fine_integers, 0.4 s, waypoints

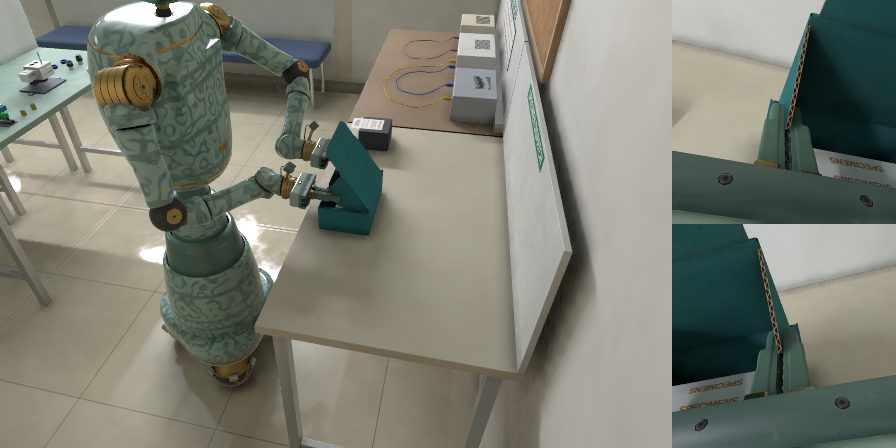R 517 -98 118, 100 -1 -9, -1 -100 0, 2. L 521 110 117, 100 -1 -9, -1 -100 1, 2. Base. Camera 772 -1173 919, -18 75 -63, 98 22 -2
51732,-9821,11778,23124,-80,21143,230,52114,11041,11735,23095,-53,21140,229,0,0,0

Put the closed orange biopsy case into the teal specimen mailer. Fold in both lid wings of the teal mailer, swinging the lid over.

51392,-9675,10294,22466,-38,21956,0,51732,11065,9979,22386,-87,21904,0,-24,-2,5
